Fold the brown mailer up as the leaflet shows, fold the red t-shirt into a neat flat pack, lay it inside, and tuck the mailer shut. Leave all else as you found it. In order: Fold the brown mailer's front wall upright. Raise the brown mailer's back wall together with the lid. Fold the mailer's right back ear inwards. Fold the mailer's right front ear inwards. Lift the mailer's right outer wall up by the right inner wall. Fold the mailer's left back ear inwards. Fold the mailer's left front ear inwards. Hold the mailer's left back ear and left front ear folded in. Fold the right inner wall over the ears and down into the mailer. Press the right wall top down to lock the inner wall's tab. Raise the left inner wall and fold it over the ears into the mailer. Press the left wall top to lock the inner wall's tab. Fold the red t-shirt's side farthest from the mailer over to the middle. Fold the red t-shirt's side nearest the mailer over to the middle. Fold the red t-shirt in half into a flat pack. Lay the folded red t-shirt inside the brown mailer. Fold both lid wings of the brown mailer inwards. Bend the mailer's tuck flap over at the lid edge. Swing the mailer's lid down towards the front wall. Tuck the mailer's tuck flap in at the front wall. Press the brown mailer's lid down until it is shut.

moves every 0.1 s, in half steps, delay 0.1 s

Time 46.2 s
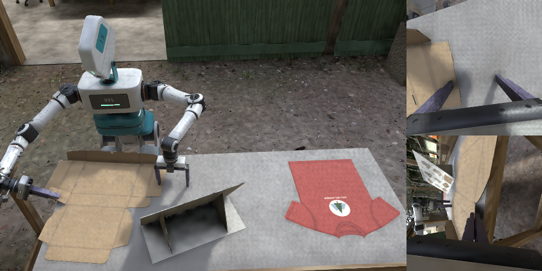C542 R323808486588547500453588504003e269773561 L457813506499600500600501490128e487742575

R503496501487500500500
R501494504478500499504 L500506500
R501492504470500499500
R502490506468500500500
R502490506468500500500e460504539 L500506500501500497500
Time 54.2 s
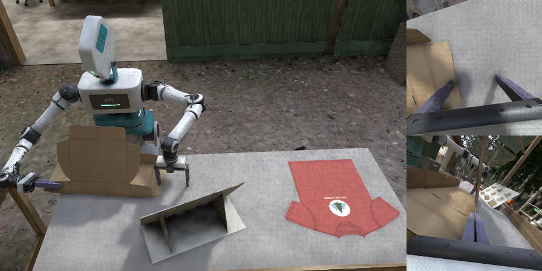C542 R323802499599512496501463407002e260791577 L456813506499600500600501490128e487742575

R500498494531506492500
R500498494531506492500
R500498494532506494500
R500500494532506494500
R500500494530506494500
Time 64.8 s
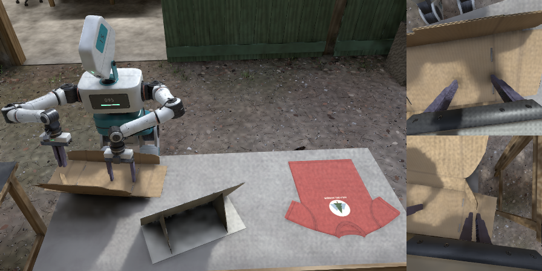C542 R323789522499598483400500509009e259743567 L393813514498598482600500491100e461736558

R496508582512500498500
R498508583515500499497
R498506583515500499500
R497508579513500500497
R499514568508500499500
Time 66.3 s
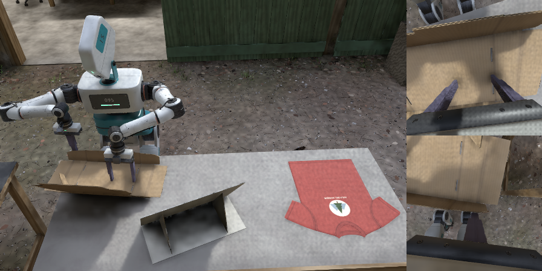C542 R323807560500600496400500509000e250751576 L393813514498598482600500491100e461736558

hold
hold
R494496481
R487494462
R489496460
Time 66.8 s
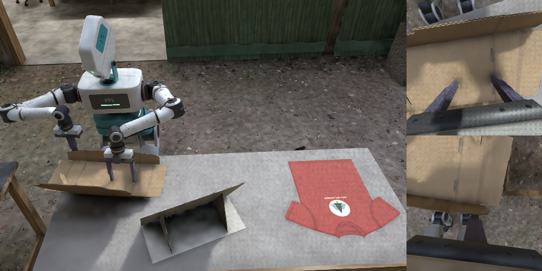C542 R322808558500600496400500509000e249751576 L393813514498598482600500491100e461736558

R494498462498500501500
R496498463496500501500
R499498465496500501500
R502500463496500499500
R506500462496500499500
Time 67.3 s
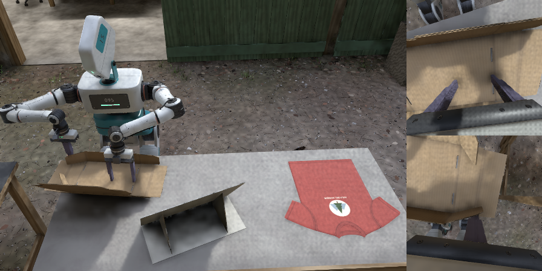C542 R320807547499600494400500509000e251752574 L393813514498598482600500491100e461736558

R513498464496500501500
R518498465496500501500
R522498465
R525496468497500499500
R531494473496500499500
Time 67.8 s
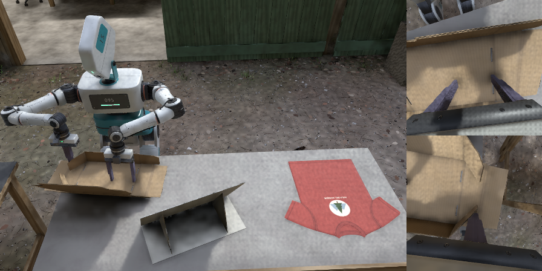C542 R325806537499600492400500509000e257751568 L393813514498598482600500491100e461736558

R536494475
R536496482496500501500
R535496486496500499500e529486480
R535496490496500499500e529490480
R534496493e529496480
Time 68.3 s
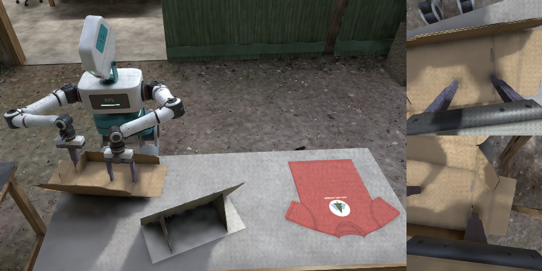C542 R333805533499599488400500509000e263749562 L393813514498598482600500491100e461736558

R530498496497500499500e523492486
R522500497e516496490
R512500498
hold
hold
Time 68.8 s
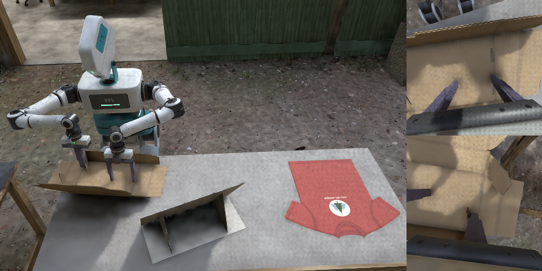C542 R340804532499599486400500509000e269748559 L393813514498598482600500491100e461736558

hold
hold
R479500501
R458500501 L500514500
R449500500
R451500499503500501500
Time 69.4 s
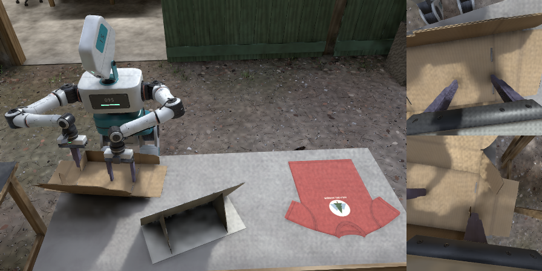C542 R333804532499599486400501509000e263749563 L393813514498598482600500491100e461736558

R451500499
R451500499502500499500
R455502498502498487500
R458504495501498477500
R458506495499498471500
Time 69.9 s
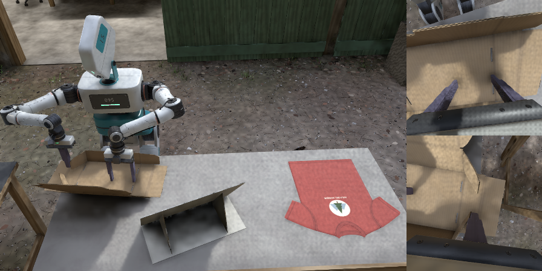C542 R320804532508599488401510508000e250752575 L393813514498598482600500491100e461736558

R461504496499496471500
R461502496499496471500
R458504495499496471500
R458504495499498471500
R460502494497498472500
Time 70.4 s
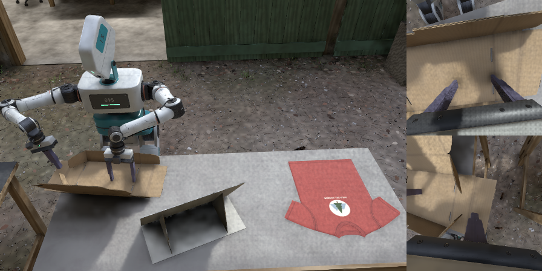C542 R309805531536592487407537505000e237756596 L393813514498598482600500491100e461736558

R466510492497496473500
R470520493497496473500
R472524492497498473500
R472524492497498473500
R472524492497496473500
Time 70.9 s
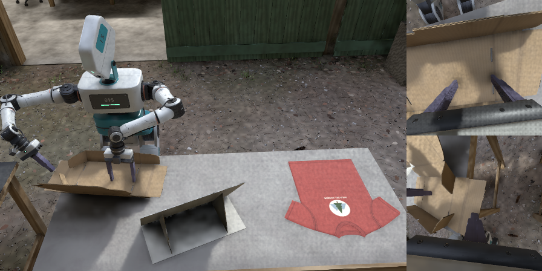C542 R300810529559579486420560501000e234758609 L393813514498598482600500491100e461736558

R474524492498498475500
R487526494498498482500
R503528497498498488500
R510530499499500492500
R512530498499500492500
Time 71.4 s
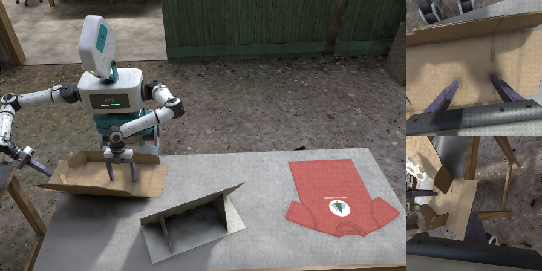C542 R298816528572568486431572499000e234759610 L393813514498598482600500491100e461736558

R518524496498498488500
R526518496499498484500
R528514497499498484500
R526512496499500484500
R516508497499500490500
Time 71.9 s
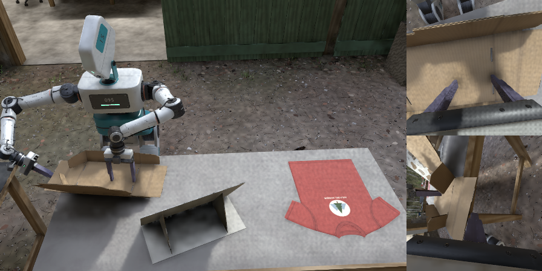C542 R304821527580558486441581497000e234762607 L393813513498598482600500491100e461736558

hold
R500500500500500500500
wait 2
R502492499501500496500
R504484499499498492500
R502476499
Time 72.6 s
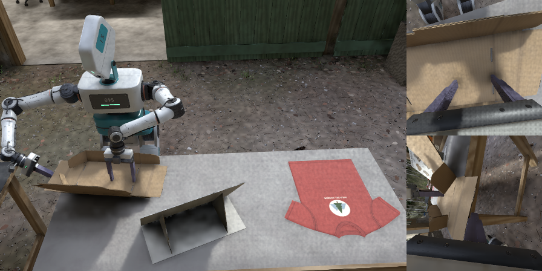C542 R305821527583554486445584497000e235763607 L393813513498598482600500491100e461736558

R502470499
R500468500
R500468500
R504466499
R508464497
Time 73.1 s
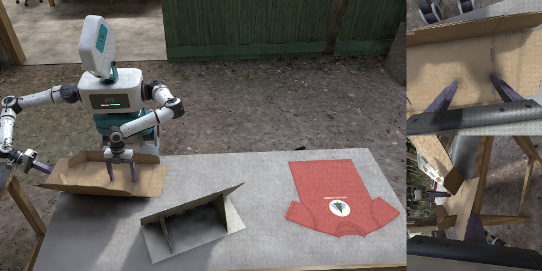C542 R305813527584553487446584496000e234761608 L393813513498598482600500491100e461736558

R508464497
R508464497
R512464498
R514466497501500502500
R516468497
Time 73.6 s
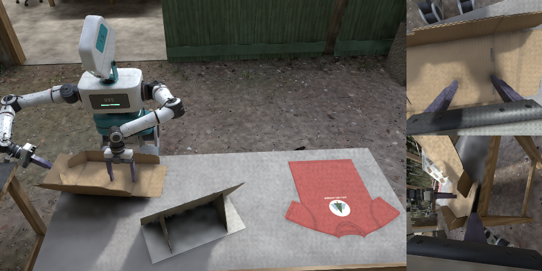C542 R308802527584553487446584496000e234760609 L393813513498598482600500491100e461736558

R518468496501500502510
R520474496501502502507
R522478497499502503510
R522480497499500504500
R524480496501500504514
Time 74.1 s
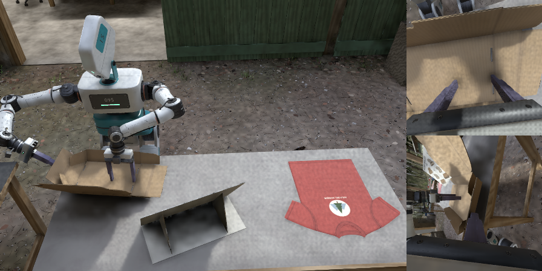C542 R313795527582556486443582497007e234759607 L393813513498598482600500491100e461736558

R526484496501500504500
R526488496500500506508e503492482
R526492496500500506500
R526492496502500506508
R526494496502500506500
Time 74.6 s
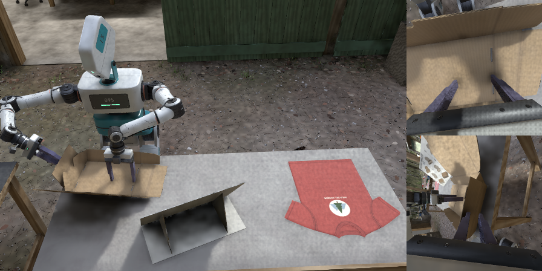C542 R320791526578561486439579497032e236758602 L393813513498598482600500491100e461736558

R526496496501500508507
R526498496501502508500
R526498496501502508507
R526502496501500510500
R524504496502500512506
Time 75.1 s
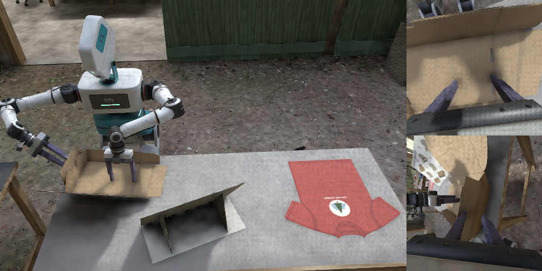C542 R327790525574566485433574499046e237757597 L393813513498598482600500491100e461736558

R522508497502500512500
R524508496501500510503
R522510497501502510500
R520510497502502512503
R520512497502502512500
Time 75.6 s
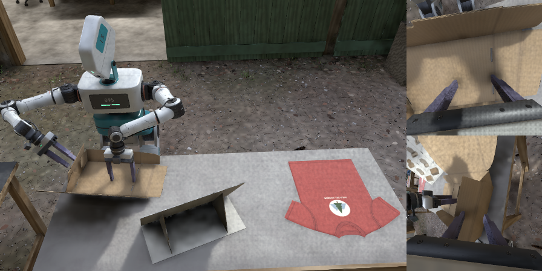C542 R333791524565574485425566500059e241756588 L393813513498598482600500491100e461736558

R520512496501500510500
R511510496500500506500
R504506499501500504500
hold
hold
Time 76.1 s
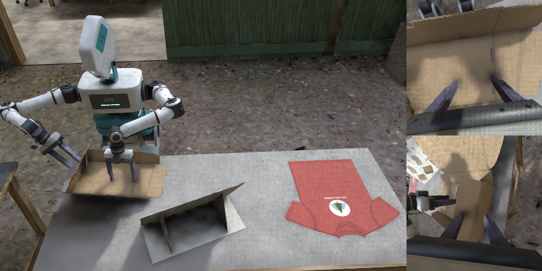C542 R337792524561578486421562501059e243755585 L393813513498598482600500491100e461736558

R502506499501500502500
R504508499501500504500
R506506498502500506500
R508504499500500506497
R512504498500500506500
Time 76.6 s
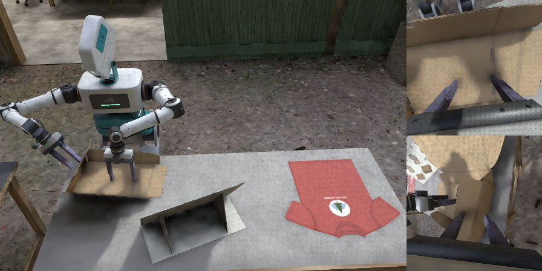C542 R337792524559580486420560502058e244754583 L393813513498598482600500491100e461736558

R512504498502500506500
R510508499501500510500
R508512499502500512500
R506514498501500510500
R502516499501502510500
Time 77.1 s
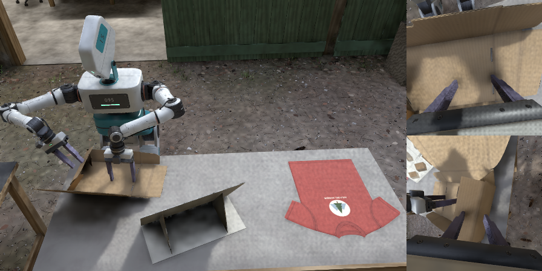C542 R340793524553583486416554502056e247753579 L393813513498598482600500491100e461736558

R500516500501502510500
R500516500503500508500
R499518498503500508500
R497518499503500508500
R497518499503500508500
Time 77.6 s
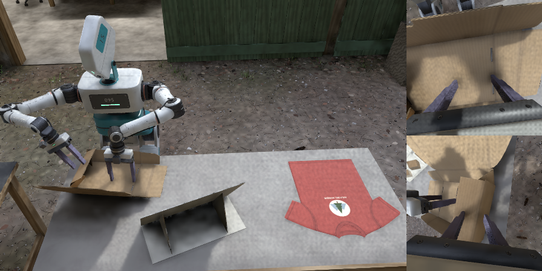C542 R341795524548587486413549503056e249752576 L393813513498598482600500491100e461736558

R497518499503500508500
hold
hold
hold
R487502500500500500500
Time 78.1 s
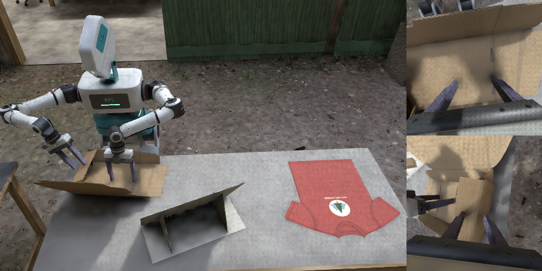C542 R341796524546588486412547504056e250752575 L393813513498598482600500491100e461736558

R479492501499500496500
R477486501500498494500
R477484501501498491500
R477488501499498490500
R477490501499500490500
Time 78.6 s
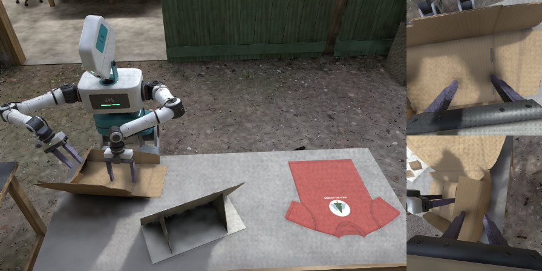C542 R336792524552584487415553503056e245753582 L393813513498598482600500491100e461736558

R479488501499500492500
R478488499499498492500
R477492499499498492500
R473496501499500492500
R469496502499500490500
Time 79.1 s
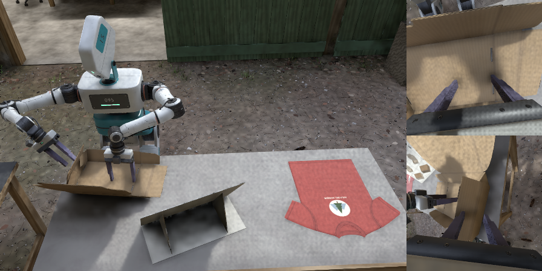C542 R331789525559580486420559501056e242754587 L393813513498598482600500491100e461736558

R469498502499500490500
R473502501499500492500
R477504499500498494500
R477506499501498496500
R477508501501500496500
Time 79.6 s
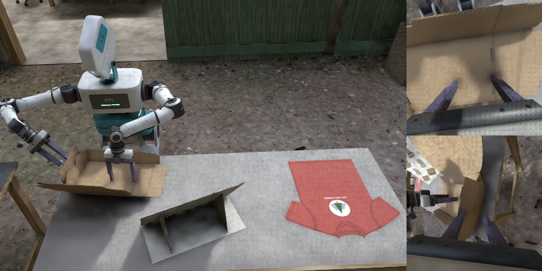C542 R323789525565574486425566500056e238756595 L393813513498598482600500491100e461736558

R475508502498500494500
R475508502498500494500
R475512500501500496500
R477514499501500496500
R475516502501500496500
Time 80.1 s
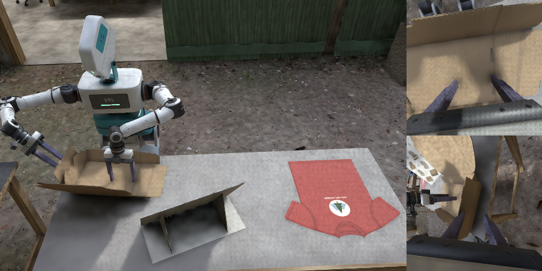C542 R316791526569571486428570499056e236757601 L393813513498598482600500491100e461736558

R475516502501498496500
R475516500501498496500
R479514501499500496500
R487510500499500498500
R496504499
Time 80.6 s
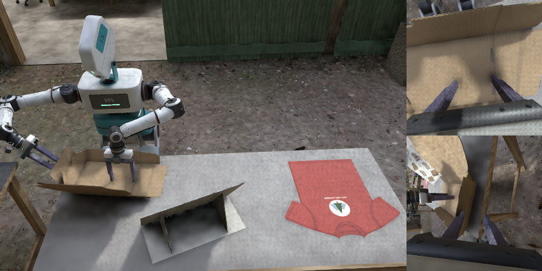C542 R309795526572568486431573499056e235757606 L393813513498598482600500491100e461736558

hold
hold
R499480498501502508500 L504500501500500500497
R497460499501502516500 L507484502500500500493
R498452501502502518500 L509470501
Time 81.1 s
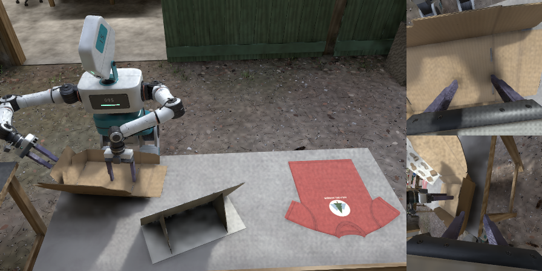C542 R308791526568572486427569500056e235757604 L394811514498598483600500491093e462735558

R496452501502502518500e506480475 L509464501500500500497e506494504
R496452501502502518500 L508466499e505480509
R502454499502502518503 L512468498500500500487
R520468497503502520500 L526468489499498504500
R542482494503502520505 L543472477499496509488
